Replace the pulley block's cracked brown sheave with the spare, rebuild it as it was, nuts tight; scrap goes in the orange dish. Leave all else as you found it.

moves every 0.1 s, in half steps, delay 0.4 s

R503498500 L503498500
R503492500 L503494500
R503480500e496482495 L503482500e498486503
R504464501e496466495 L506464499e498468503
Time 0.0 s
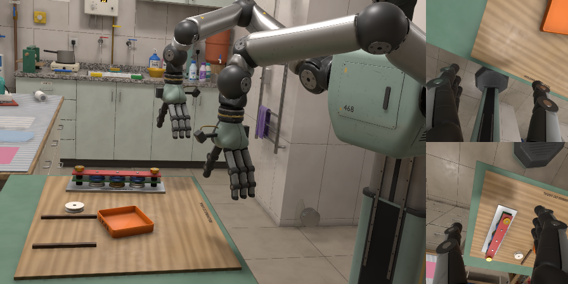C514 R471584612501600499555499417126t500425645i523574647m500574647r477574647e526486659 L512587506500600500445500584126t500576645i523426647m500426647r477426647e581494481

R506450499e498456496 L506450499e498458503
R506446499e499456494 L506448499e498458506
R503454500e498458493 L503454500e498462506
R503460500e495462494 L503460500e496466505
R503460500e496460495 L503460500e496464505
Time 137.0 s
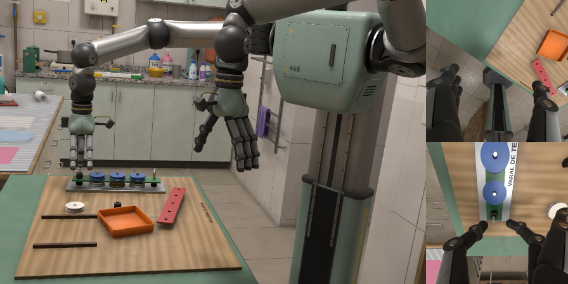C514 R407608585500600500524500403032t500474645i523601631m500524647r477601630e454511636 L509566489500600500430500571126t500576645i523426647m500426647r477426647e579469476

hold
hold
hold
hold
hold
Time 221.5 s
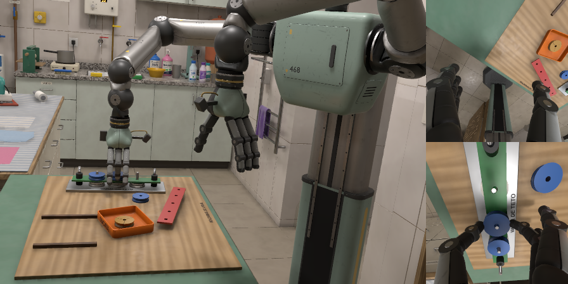C514 R434618591500600500519500402043t500468645i523579645m500529646r477578645e457508652 L509567489500600500430500571126t500576645i523426647m500426647r477426647e579469476

Rt500507499m500490498
R503498500t500499500m500499500
R503496500m500501500
Rt500499500
Rt500499500
R503494500t500499500m500501500
R503480500t500495500i500502499m500505500r500502499e496488495
R505468496500502500500t500492500i500512493m500508500r500513493
R526468479500516500500t500494500i500514492m500506500r500516491
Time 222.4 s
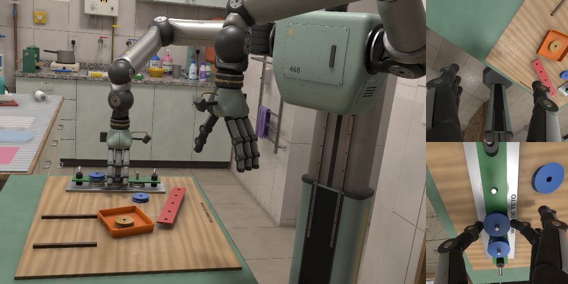C514 R435618591500600500519500402047t500466645i523579645m500531647r477578645e457508652 L509567489500600500430500571126t500576645i523426647m500426647r477426647e579469476

R550478458500532500500t500497500i500514492r500516491
R567486435502548501500i500512491r500513491
R576498427502560501500r500509493
R573518430500566500500i500507494r500504496e485514431
R561534443500564500500i500508493r500504496
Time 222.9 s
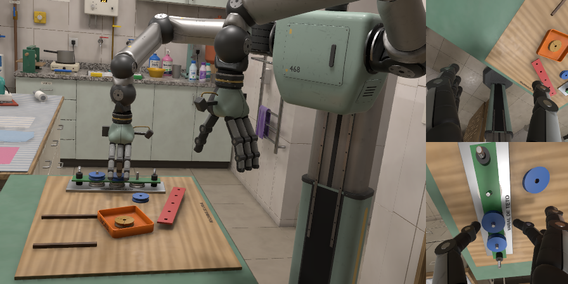C514 R438613588500600500511500401060t500460645i523590639m500538647r477590639e457506652 L509567489500600500430500571126t500576645i523426647m500426647r477426647e579469476

R538540466499554502500
R519538485497542500500i500504496
R510524497498524499500
R504506501500508500500
hold
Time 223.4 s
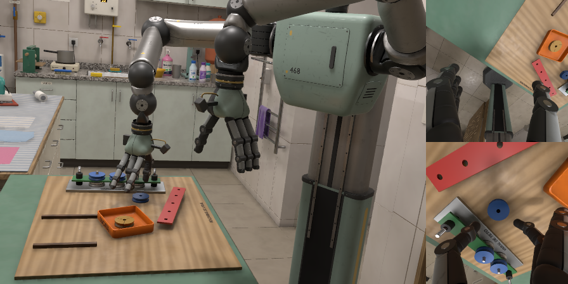C514 R455617571500600501458501409060t500460645i523600632m500538647r477600631e454509637 L509567489500600500430500571126t500576645i523426647m500426647r477426647e579470477

R503498500i500502498
hold
hold
R502512501t500503500i500504496m500497500
R503524500t500505500m500495500
